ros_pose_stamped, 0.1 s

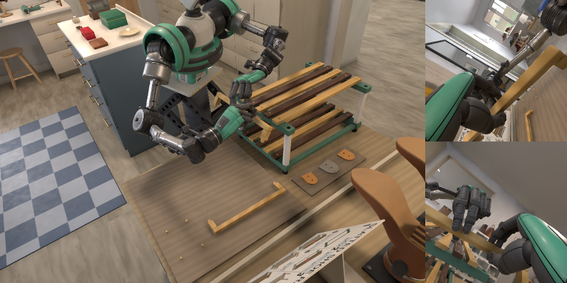R 497 -325 290, 34 83 -45, 16 42 89, 10, tips 15 34 124, 24 60 125, 7 60 124, -10 43 56, -22 42 51. L 433 -287 286, 15 -60 -79, 38 77 -51, 18, tips 15 -30 125, 24 -62 126, 7 -63 126, -10 -40 66, -22 -39 60. Base. Camera 879 -975 839, -49 58 -65, 81 57 -11
right_pose: {position: {x: 0.4966, y: -0.3254, z: 0.2898}, orientation: {x: 0.162, y: 0.835, z: 0.516, w: 0.105}}
right_gripper: {position: 0.0104}
right_thumb: {thumb_x: 0.0154, thumb_y: 0.0345, thumb_z: 0.1237}
right_index: {index_x: 0.0243, index_y: 0.0598, index_z: 0.1251}
right_middle: {middle_x: 0.0067, middle_y: 0.0600, middle_z: 0.1243}
right_ring: {ring_x: -0.0098, ring_y: 0.0428, ring_z: 0.0561}
right_little: {little_x: -0.0219, little_y: 0.0416, little_z: 0.0508}
left_pose: {position: {x: 0.4335, y: -0.2867, z: 0.2862}, orientation: {x: 0.161, y: 0.932, z: -0.297, w: 0.131}}
left_gripper: {position: 0.0177}
left_thumb: {thumb_x: 0.0150, thumb_y: -0.0301, thumb_z: 0.1246}
left_index: {index_x: 0.0240, index_y: -0.0623, index_z: 0.1259}
left_middle: {middle_x: 0.0067, middle_y: -0.0634, middle_z: 0.1256}
left_ring: {ring_x: -0.0101, ring_y: -0.0403, ring_z: 0.0658}
left_little: {little_x: -0.0215, little_y: -0.0390, little_z: 0.0597}
base: {forward: 0.0000, left: 0.0000, turn_left: 0.000}

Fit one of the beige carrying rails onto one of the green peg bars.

right_pose: {position: {x: 0.4965, y: -0.3254, z: 0.2900}, orientation: {x: 0.162, y: 0.835, z: 0.516, w: 0.104}}
right_gripper: {position: 0.0000}
right_thumb: {thumb_x: 0.0202, thumb_y: 0.0585, thumb_z: 0.1147}
right_index: {index_x: 0.0223, index_y: 0.0498, index_z: 0.1220}
right_middle: {middle_x: 0.0057, middle_y: 0.0483, middle_z: 0.1185}
right_ring: {ring_x: -0.0099, ring_y: 0.0430, ring_z: 0.0561}
right_little: {little_x: -0.0216, little_y: 0.0416, little_z: 0.0507}
left_pose: {position: {x: 0.4337, y: -0.2869, z: 0.2858}, orientation: {x: 0.161, y: 0.932, z: -0.297, w: 0.131}}
left_gripper: {position: 0.0002}
left_thumb: {thumb_x: 0.0149, thumb_y: -0.0351, thumb_z: 0.1246}
left_index: {index_x: 0.0240, index_y: -0.0553, index_z: 0.1259}
left_middle: {middle_x: 0.0067, middle_y: -0.0574, middle_z: 0.1256}
left_little: {little_x: -0.0213, little_y: -0.0390, little_z: 0.0599}
base: {forward: 0.0001, left: 0.0001, turn_left: 0.000}
